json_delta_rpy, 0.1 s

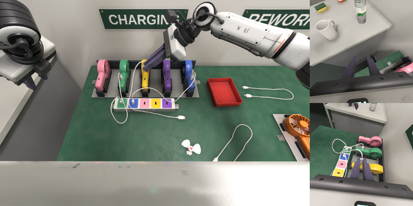R 551 35 153, 0 70 -71, 100 5 5, 11. L 435 393 195, 20 54 -82, 94 -34 0, 38. Base. Head 0 58. Camera 139 1 531, 53 0 -85, 0 -100 0

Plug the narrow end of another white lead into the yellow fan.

{"right": {"position": {"x": 0.0, "y": 0.2, "z": -9.3}, "rotation": {"roll": 0.2, "pitch": 0.6, "yaw": -0.5}, "grip": 0.00}}
